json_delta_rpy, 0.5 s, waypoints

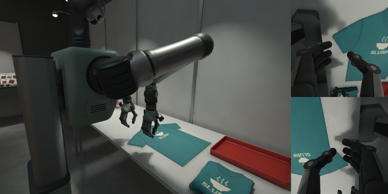R 377 -78 153, 5 0 -100, -100 0 -5, 14, tips 0 -16 145, 23 15 146, 0 15 146, -23 15 146. L 364 121 155, 8 -3 -100, 100 -2 8, 36, tips 0 28 145, 23 -26 146, 0 -26 146, -23 -26 147. Base. Camera -147 -610 533, 65 73 -22, 75 -66 1

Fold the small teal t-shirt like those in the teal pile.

{"right": {"position": {"x": 0.4, "y": 1.3, "z": 0.0}, "rotation": {"roll": -0.2, "pitch": 0.0, "yaw": 0.0}, "thumb": {"thumb_x": 0.0, "thumb_y": 0.5, "thumb_z": -0.4}, "index": {"index_x": 0.0, "index_y": -0.3, "index_z": -0.1}, "middle": {"middle_x": 0.0, "middle_y": 0.1, "middle_z": 0.0}, "ring": {"ring_x": 0.0, "ring_y": 0.1, "ring_z": 0.0}}, "left": {"position": {"x": 0.4, "y": 1.3, "z": -0.3}, "rotation": {"roll": -0.2, "pitch": 0.0, "yaw": 0.0}, "thumb": {"thumb_x": 0.0, "thumb_y": 0.1, "thumb_z": -0.1}, "index": {"index_x": 0.0, "index_y": -0.1, "index_z": -0.1}, "middle": {"middle_x": 0.0, "middle_y": 0.1, "middle_z": 0.1}, "ring": {"ring_x": 0.0, "ring_y": 0.7, "ring_z": -0.1}}, "base": {"forward": 0.2, "left": -41.6, "turn_left": 0.0}}
